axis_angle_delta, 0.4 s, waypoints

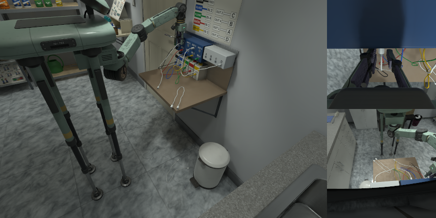R 848 191 1057, 11 0 -99, 0 -100 0, 24. Base. Camera -9 -960 1495, 41 66 -63, 86 -51 2

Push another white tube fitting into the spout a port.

position: -1.7 -0.6 2.4; rotation: 0.00 0.05 -1.00 1.5; gripper: 4.8
